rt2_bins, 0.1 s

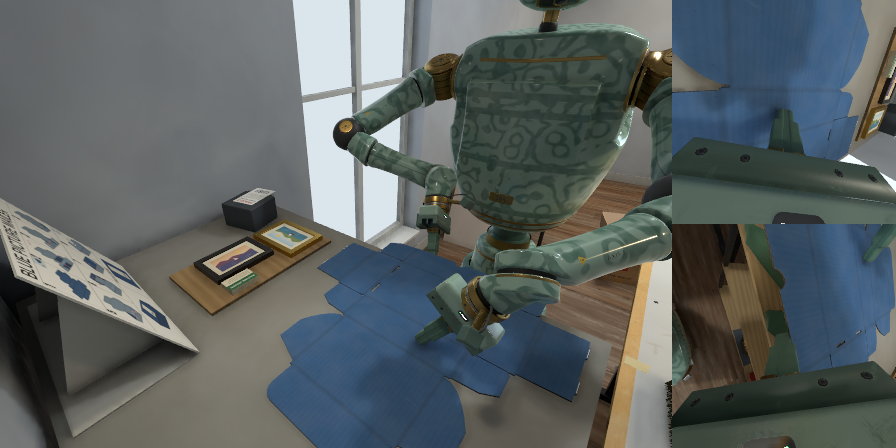R 368 -68 -4, 60 32 -73, 77 0 63, 0. L 622 58 19, 17 -57 -80, -10 -82 56, 0. Base. Camera 1012 248 474, -62 -62 -48, -69 72 -5

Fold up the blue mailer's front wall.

0 130 128 141 127 131 128 255 128 128 127 128 128 128 255 128 128 128
